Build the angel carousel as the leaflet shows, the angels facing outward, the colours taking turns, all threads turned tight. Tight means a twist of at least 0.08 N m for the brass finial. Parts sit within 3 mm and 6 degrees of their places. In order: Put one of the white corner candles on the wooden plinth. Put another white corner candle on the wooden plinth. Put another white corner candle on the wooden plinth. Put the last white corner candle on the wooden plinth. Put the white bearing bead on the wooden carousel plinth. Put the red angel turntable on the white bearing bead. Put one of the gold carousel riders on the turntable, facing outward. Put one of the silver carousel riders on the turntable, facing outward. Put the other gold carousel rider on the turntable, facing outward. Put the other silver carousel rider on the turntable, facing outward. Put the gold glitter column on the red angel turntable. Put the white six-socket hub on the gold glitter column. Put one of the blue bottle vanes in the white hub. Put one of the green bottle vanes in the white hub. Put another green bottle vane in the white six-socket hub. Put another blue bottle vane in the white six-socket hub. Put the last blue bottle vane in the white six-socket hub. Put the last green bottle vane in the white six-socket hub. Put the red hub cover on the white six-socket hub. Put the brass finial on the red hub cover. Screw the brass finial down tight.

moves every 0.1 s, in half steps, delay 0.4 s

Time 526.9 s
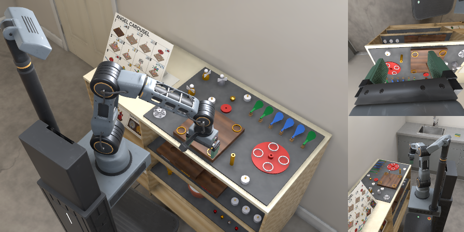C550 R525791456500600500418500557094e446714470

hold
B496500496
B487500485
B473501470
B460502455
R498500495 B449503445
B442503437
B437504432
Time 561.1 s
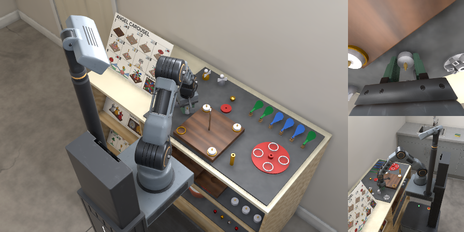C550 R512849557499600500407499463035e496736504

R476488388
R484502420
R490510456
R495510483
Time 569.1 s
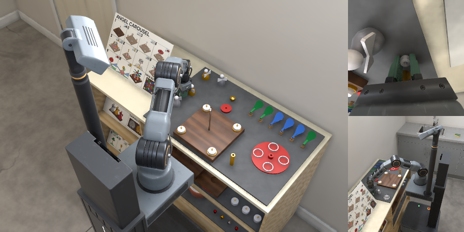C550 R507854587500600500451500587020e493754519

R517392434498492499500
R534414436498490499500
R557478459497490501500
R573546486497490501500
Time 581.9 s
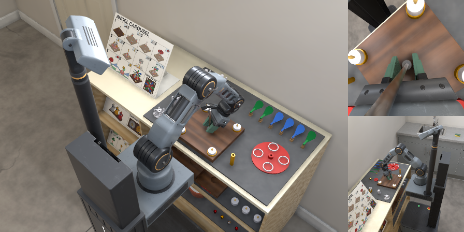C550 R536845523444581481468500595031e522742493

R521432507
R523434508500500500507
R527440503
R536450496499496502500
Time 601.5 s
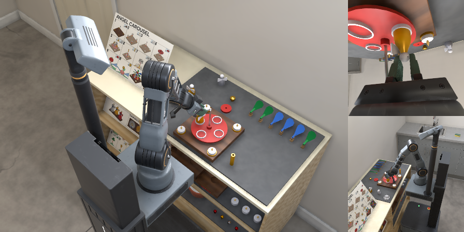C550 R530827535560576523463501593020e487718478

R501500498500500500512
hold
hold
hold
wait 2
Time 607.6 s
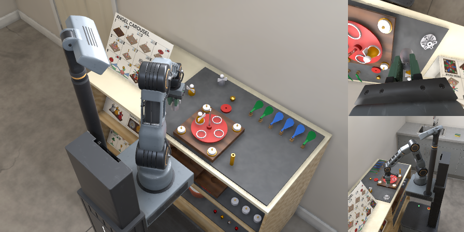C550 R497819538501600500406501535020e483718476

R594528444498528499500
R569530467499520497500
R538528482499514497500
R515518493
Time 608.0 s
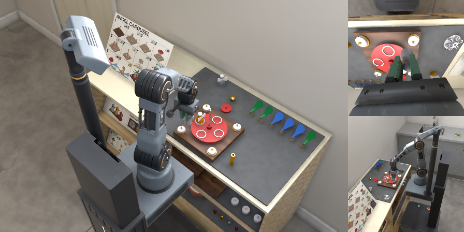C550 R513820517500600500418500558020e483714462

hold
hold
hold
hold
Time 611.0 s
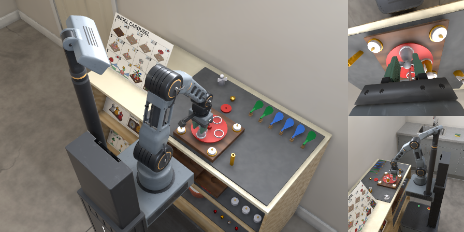C550 R526829511500600499427500569032e491716468

R495414579506498496500
R493448610504498495500
R490480628503498497500
R488494634506498496500
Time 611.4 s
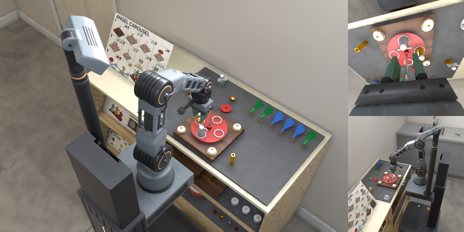C550 R526810516502600502427500569032e484714459

R488500634506498496500
R489502636506498496500
R489504636506498496500
R488508634506500496500
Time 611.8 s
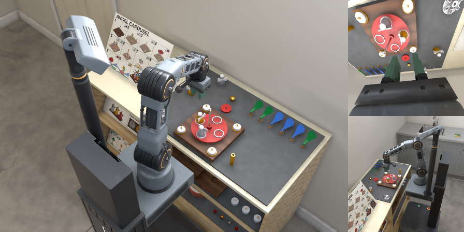C550 R524800538505600504426501567032e485715465

R488530628508500496500
R491558614508498496500
R496592583508498494500
R496614554508498494500
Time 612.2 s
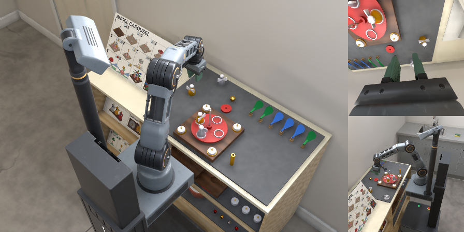C550 R521800566508599508425501567032e490721484

R497620531506498496500
R499610521505498498500
R502584513505498498500
R502556507
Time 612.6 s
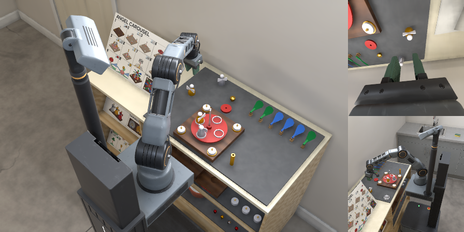C550 R520813586511599512425500566032e493733502

R501528503
hold
hold
hold
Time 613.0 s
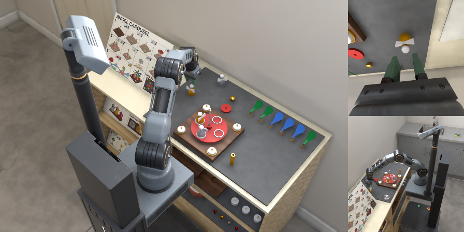C550 R520833590513598515424500565032e494742511

hold
R506512506
R511524510501500498500
R509532510
R506528506
R503518503
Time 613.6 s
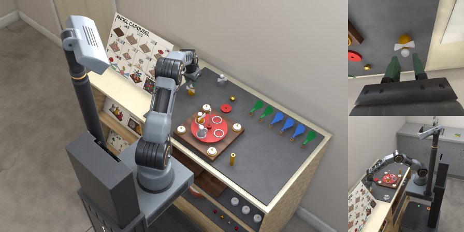C550 R520835590513598516424500565032e495744512

hold
hold
R500498500500500500484
R500500500
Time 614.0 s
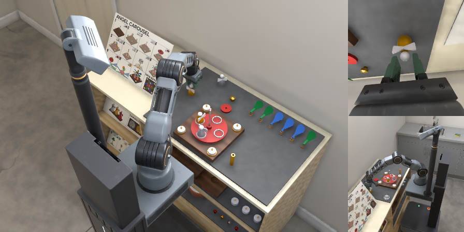C550 R521841592514598516424500565032e496748514

hold
hold
hold
hold
hold
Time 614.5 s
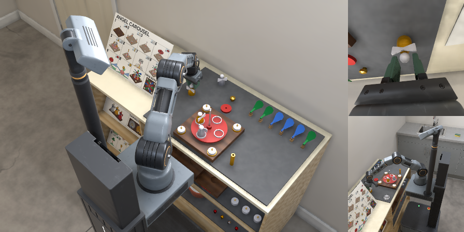C550 R521842593514598516424500565032e496749515

hold
R501482498500500500495
R505464498500502500500
R520452486500514500500
R541450470500528500500
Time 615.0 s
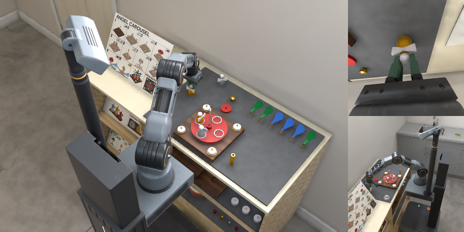C550 R521842593514598516424500565020e496749515

R564442451500544500500
R580434435498556499500
R587436418498566499500
R585444405500570500500
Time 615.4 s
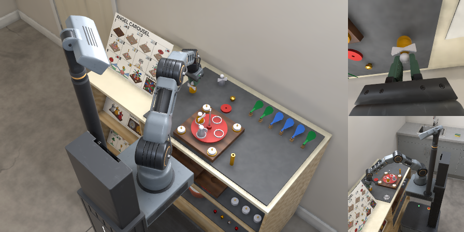C550 R524834591515598515429500570020e496745513

R575460391500570500500
R565478379498568499500
R551494370498568499500
R536504364498568499500
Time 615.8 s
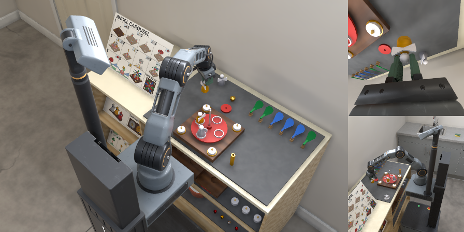C550 R540822576519598508463500593020e500737504

R516514359498568499500
R499520361498568499500
R487524370500564500500
R481524387500556500500
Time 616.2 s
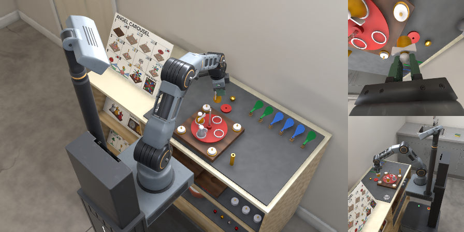C550 R553818551521598498511500599020e503729491

R483528422497540501500
R490528456497526501500
R497518484
R499506496
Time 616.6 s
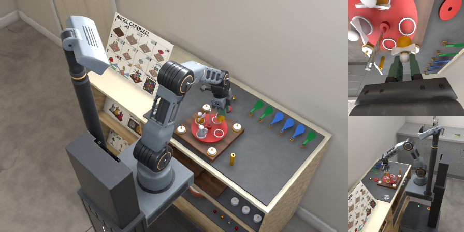C550 R553822523518598489555500584020e501722479

hold
R500500500
hold
hold
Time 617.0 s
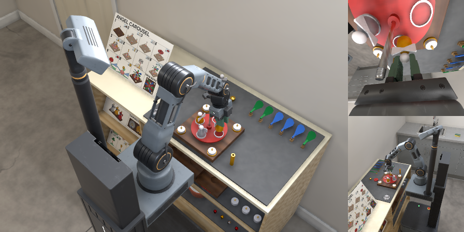C550 R551826515515598485568501574020e501721476

hold
R498502493501502498500
R497506484
R499506480
R500506483
R499506491
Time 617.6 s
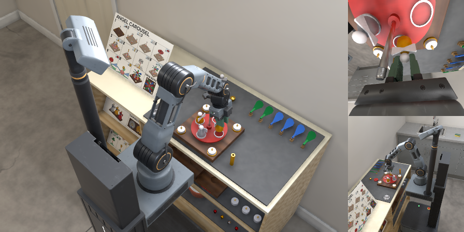C550 R551826515515598485567501574020e501721476

R499506497
R498508499
R500508500
R500510500
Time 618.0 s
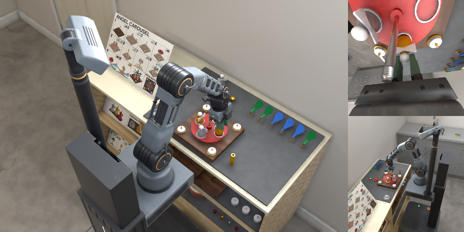C550 R551827512516598486568500573020e501720475

R500512500
hold
R500504500
hold
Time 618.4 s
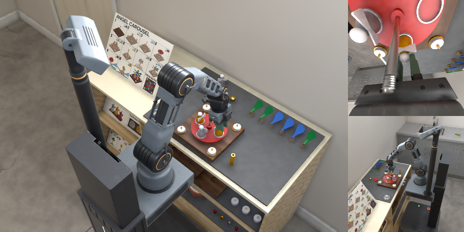C550 R551829511516598485568500573020e501721475

hold
R500500500500500500512
hold
hold
hold
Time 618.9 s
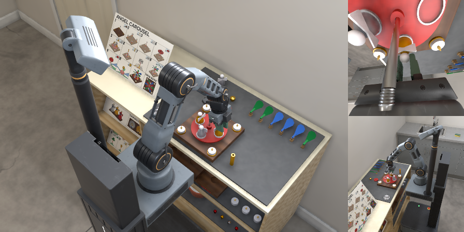C550 R551831511516598485568500573020e502721476

hold
hold
hold
hold
R502480501
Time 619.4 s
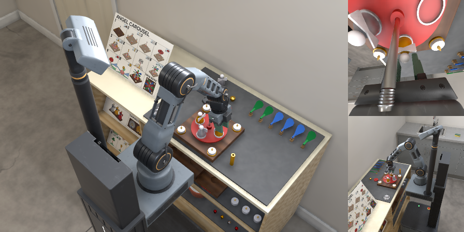C550 R551831511516598485568500573032e502721476

R504460508
R518446532498492495500
R535444561494482492500
R551440588491474488500
R557438603490470486500
R553442614491468484500
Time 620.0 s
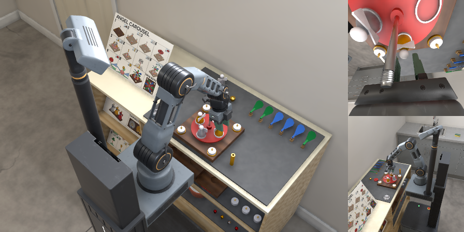C550 R551827512516598486568500573032e500720474

R543454624491466484500
R530468630493466485500
R519482636495468485500
R508498639495468483500
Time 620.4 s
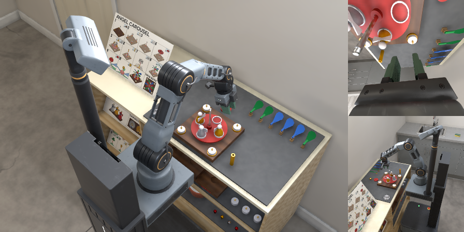C550 R560814528526595484555499584032e502723480

R497514639496466482500
R484534634498466482500
R474550627500466483500
R465568617500466481500
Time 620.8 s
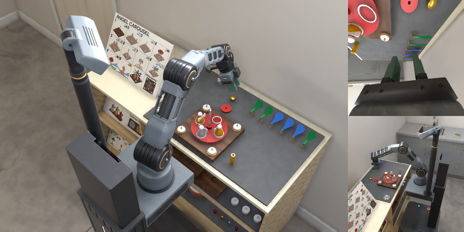C550 R567806555539591486534500594032e505732494

R458576606500466481500
R455578596502468484500
R461572584503472486500
R480558556501480490500
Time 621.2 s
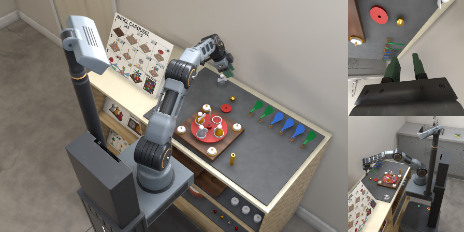C550 R564812583552585495511500599032e505747511

R499542532500488494500
R506524513501494498500
hold
hold
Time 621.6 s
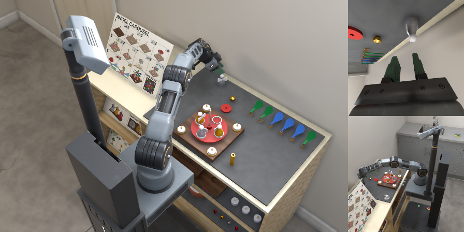C550 R555827603562578507489500599032e501764522

hold
hold
R508508501
R516518502
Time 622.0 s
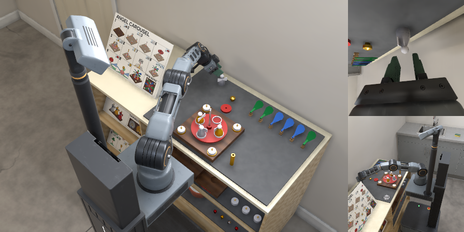C550 R555833607563577511483500599032e501770524

R523526502
R525526502501498498500
R523524502
R518520502500500500500
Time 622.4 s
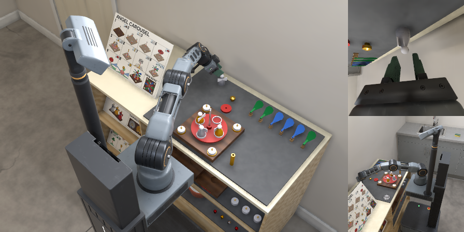C550 R556834607563577511483500599032e501771524

R509512503
hold
hold
R500498500500500500484
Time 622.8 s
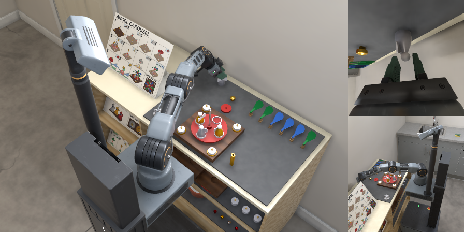C550 R561839608564576511483500598032e503777525

hold
hold
hold
hold
hold
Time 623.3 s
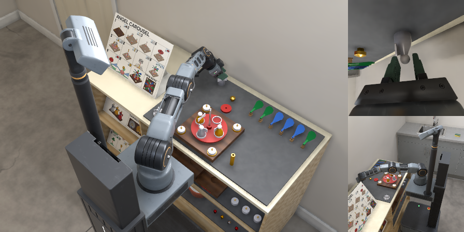C550 R562840608564576511483500599032e504780525

R500500500500500500495
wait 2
R501486498
R500470494
R496464475500508500500
R493470449500520500500
R490476416500532500500
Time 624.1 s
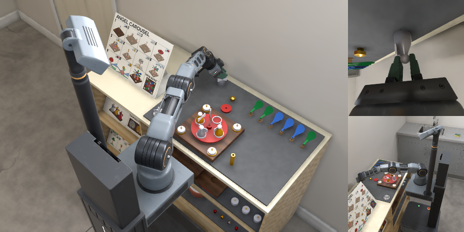C550 R562840608564576511483500599020e504780525

R487476389500540500500
R484476373500546500500
R483476369500548500500
R483478369497550501500
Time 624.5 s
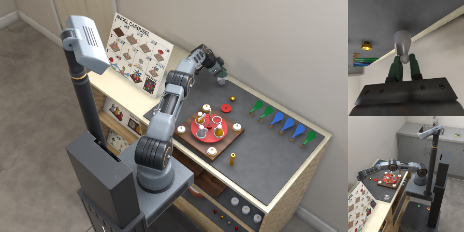C550 R561834603564576507489500599020e503770523

R481478368497550501500
R479478367498550499500
R481476370500550500500
R482478379499546502500
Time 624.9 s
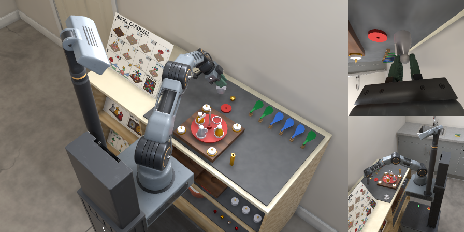C550 R558829579564576489519499598020e501750514

R484482397497540501500
R490498428498530499500
R494510462500518500500
R497512484
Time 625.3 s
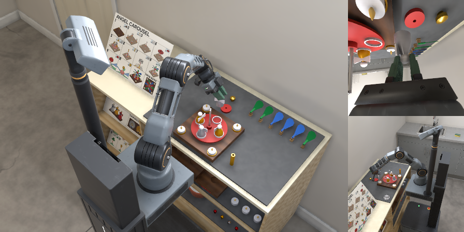C550 R554825551556576468551499586020e500737504

R499504496500504500500
R500500500
hold
hold
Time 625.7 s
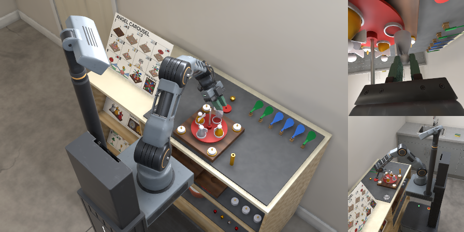C550 R552824536548576456568499573020e500732498

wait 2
R496502494497498501500
R490506488
R486506485
R488506487
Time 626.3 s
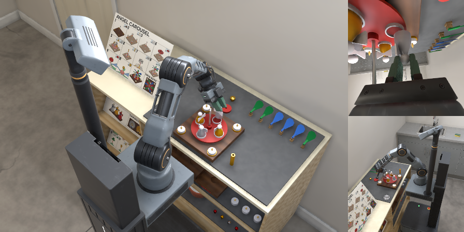C550 R552824535547576455570499572020e501733498

R494506494
R499508497
R500508500
R500508500
